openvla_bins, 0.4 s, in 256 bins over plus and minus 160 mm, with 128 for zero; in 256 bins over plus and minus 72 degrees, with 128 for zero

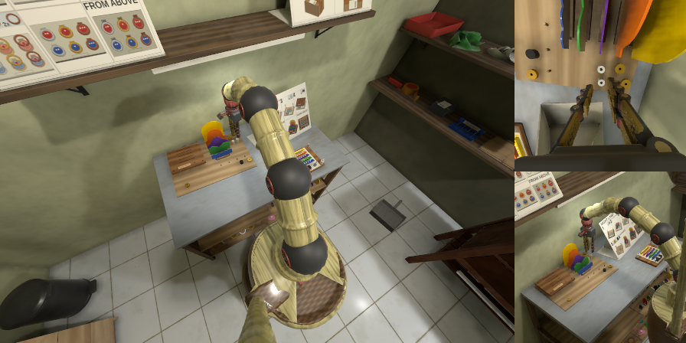R -130 -241 1070, 0 53 85, -59 -69 43, 30. Base. Camera 868, 0 -53 -85

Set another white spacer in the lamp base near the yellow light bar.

128 130 132 128 128 128 58 128 128 128
